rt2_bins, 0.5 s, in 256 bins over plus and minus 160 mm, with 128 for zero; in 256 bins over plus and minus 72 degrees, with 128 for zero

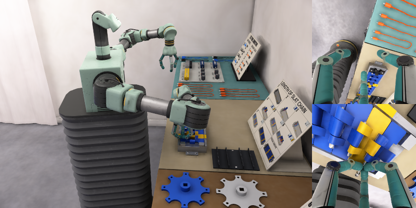R 374 -95 39, 0 0 -100, -22 -98 0, 3, tips 0 -12 133, 6 5 133, -7 5 133. L 388 464 213, 0 0 -100, 83 56 0, 72, tips 0 44 146, 38 -22 147, -38 -22 146. Base. Camera 173 -1205 807, 6 89 -45, 100 -9 -4

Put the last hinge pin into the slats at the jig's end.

0 131 127 128 128 128 128 255 128 128 128 128 128 128 128 128 128 128 128 128 128 128 128 125 128 128 128 128 128 128 128 128 128 128 128 128
